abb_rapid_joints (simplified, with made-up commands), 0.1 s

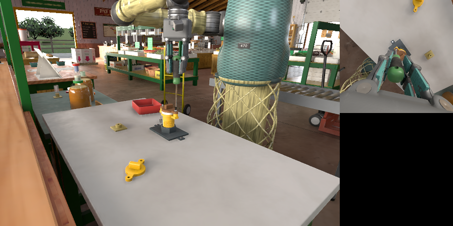R joints 93 40 92 104 -87 -93 53, 731 -113 249, 0 0 -100, 19 -98 0, 28. Torso joints 702. Camera 1374 209 331, -84 -45 -32, -48 88 2
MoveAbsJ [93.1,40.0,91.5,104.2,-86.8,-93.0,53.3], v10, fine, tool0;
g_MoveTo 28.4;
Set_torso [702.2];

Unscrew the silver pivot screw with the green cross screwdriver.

MoveAbsJ [92.5,40.3,91.9,104.3,-87.0,-92.6,26.1], v30, fine, tool0;
g_MoveTo 15.1;
